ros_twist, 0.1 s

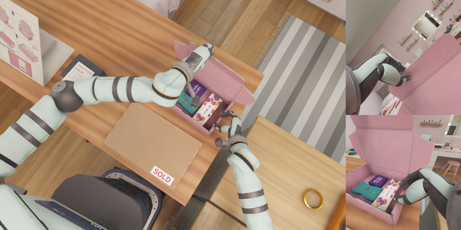R 548 -226 89, 14 66 -74, 98 -19 1, 28, tips 13 19 105, 18 60 105, 3 60 105. L 661 -101 263, 62 -12 -77, -76 15 -63, 0, tips 14 -33 103, 18 -43 105, 7 -43 105. Base. Camera 274 -161 976, 23 9 -97, 45 -89 2

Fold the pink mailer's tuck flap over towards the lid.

right_twist: {linear: {x: 0.000, y: 0.000, z: 0.000}, angular: {x: 0.00, y: 0.00, z: 0.00}}
right_gripper: {position: 0.030}
right_thumb: {thumb_x: 0.000, thumb_y: 0.000, thumb_z: 0.000}
right_index: {index_x: 0.000, index_y: 0.000, index_z: 0.000}
right_middle: {middle_x: 0.000, middle_y: 0.000, middle_z: 0.000}
left_twist: {linear: {x: -0.013, y: 0.003, z: -0.022}, angular: {x: -0.17, y: -0.66, z: 0.00}}
left_gripper: {position: 0.000}
left_thumb: {thumb_x: 0.006, thumb_y: 0.009, thumb_z: 0.003}
left_index: {index_x: 0.000, index_y: 0.010, index_z: -0.005}
left_middle: {middle_x: -0.002, middle_y: 0.011, middle_z: -0.008}
cmd_vel: {linear: {x: 0.000, y: 0.000}, angular: {z: 0.00}}
